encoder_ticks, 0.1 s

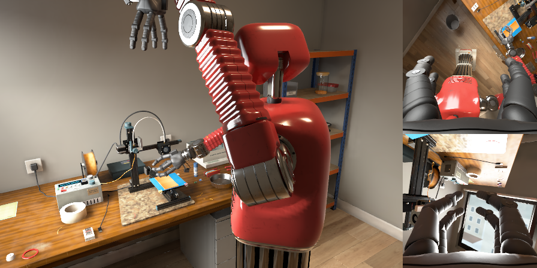R joints 46 79 -76 110 -17 -17 -8, 561 -383 235, 87 25 -42, -36 91 -21, 24, tips 18 -20 147, 18 20 147, -18 20 147, -18 -20 147. L joints 159 -22 -148 27 0 116 -52, 398 -78 804, 13 0 -99, 0 -100 0, 126, tips 18 74 147, 18 -74 147, -18 -74 147, -18 74 147. Torso joints 543. Camera -3 752 794, 27 -92 -30, -96 -28 -3
2569,2942,1182,3299,1859,1854,1954,24,18,-20,147,18,20,147,-18,20,147,-18,-20,147,3852,1801,370,2359,2050,3369,1462,126,18,74,147,18,-74,147,-18,-74,147,-18,74,147,543

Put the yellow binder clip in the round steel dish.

2631,2898,1102,3307,1951,1727,1780,24,18,-20,147,18,20,147,-18,20,147,-18,-20,147,3851,1801,370,2358,2050,3369,1462,126,18,74,147,18,-74,147,-18,-74,147,-18,74,147,543
